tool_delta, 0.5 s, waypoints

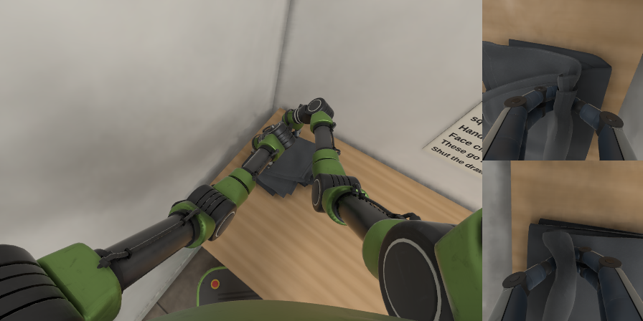R 202 832 615, -6 99 14, 90 11 -41, 5, tips 0 -9 142, 12 13 145, -12 13 146. L 91 833 470, 9 100 -3, -79 9 61, 5, tips 0 10 142, 12 -12 145, -12 -13 145. Base. Head -5 60. Camera 1705, 0 87 50, 100 0 0

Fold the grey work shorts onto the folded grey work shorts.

R502487514500500499495t500516492i500484494m500484493 L501516511498502499495t500482491i500515494m500515493 B500500500 E501500
